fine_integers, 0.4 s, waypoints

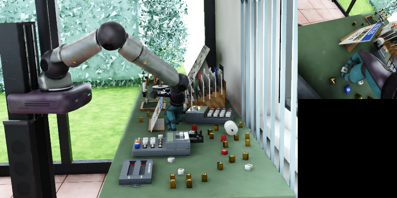R 499 132 19, 7 -14 -99, -47 87 -16, 10, tips 15 26 124, 16 57 125, 6 43 74, -10 40 66, -21 39 59. Base. Camera 828 -1436 501, -25 95 -21, 97 25 -5
49946,13234,1850,-7626,29999,-2354,955,1494,2556,12422,1596,5679,12547,627,4344,7429,-1020,4034,6569,-2111,3917,5921,0,0,0

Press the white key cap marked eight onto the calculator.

49946,13234,2250,-7627,29998,-2357,0,1587,3866,12164,1794,4587,12127,631,4358,6962,-1017,4034,6111,-2017,3920,5581,-29,28,0
